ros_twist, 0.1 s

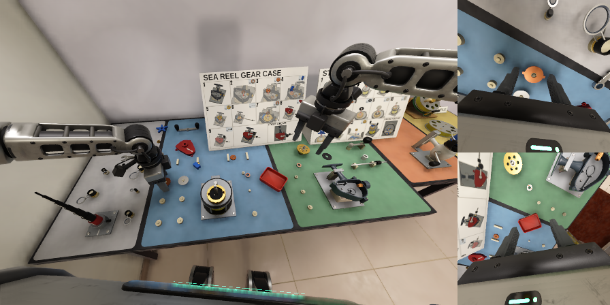R 439 -203 982, 0 0 -100, -68 -73 0, 64. L 374 255 820, 0 0 -100, 91 41 0, 58. Base. Head 4 50. Camera 117 5 1305, 64 5 -77, 7 -100 0

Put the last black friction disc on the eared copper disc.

right_twist: {linear: {x: 0.000, y: 0.000, z: 0.000}, angular: {x: 0.00, y: 0.00, z: 0.00}}
right_gripper: {position: 0.052}
left_twist: {linear: {x: 0.000, y: 0.000, z: 0.000}, angular: {x: 0.00, y: 0.00, z: 0.00}}
left_gripper: {position: 0.018}
cmd_vel: {linear: {x: 0.000, y: 0.000}, angular: {z: 0.00}}
head: {pan: 0.00, tilt: 0.00}
